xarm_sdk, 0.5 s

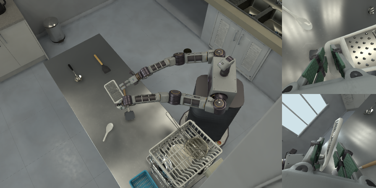R 846 146 327, 79 45 -42, -3 -66 -75, 40. L 842 284 221, 37 -23 -90, 60 -68 42, 20. Camera 411 1201 2026, 13 -50 -85, -98 -17 -5
right.set_servo_cartesian([845.9, 145.8, 327.4, -119.5, -30.6, -44.5])
right.set_gripper_position(306)
left.set_servo_cartesian([841.9, 284.0, 221.3, 155.0, -6.3, 44.5])
left.set_gripper_position(150)

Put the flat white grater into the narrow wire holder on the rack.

right.set_servo_cartesian([873.5, 156.2, 300.1, -119.4, -30.9, -44.4])
left.set_servo_cartesian([841.9, 284.2, 221.6, 154.8, -6.2, 44.5])
left.set_gripper_position(0)
